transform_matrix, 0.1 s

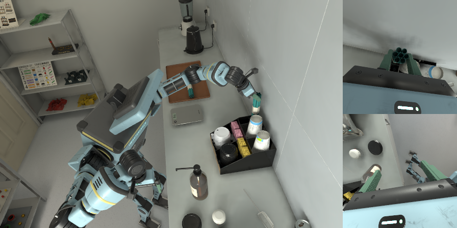R 380 -277 307, -1 0 -100, -86 -51 1, 109. L 672 414 319, 53 33 -78, 53 -85 0, 38. Base. Camera 793 -577 1165, -41 59 -69, 89 44 -15
right matrix: 0.510 -0.860 -0.011 0.380 -0.860 -0.510 -0.003 -0.277 -0.003 0.011 -1.000 0.307; gripper: 0.109
left matrix: 0.660 0.529 0.533 0.672 0.415 -0.849 0.328 0.414 0.626 0.005 -0.780 0.319; gripper: 0.038
base: 0.000 0.000 0.000

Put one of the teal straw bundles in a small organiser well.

left matrix: 0.663 0.529 0.530 0.672 0.410 -0.849 0.333 0.414 0.626 -0.003 -0.780 0.286; gripper: 0.036
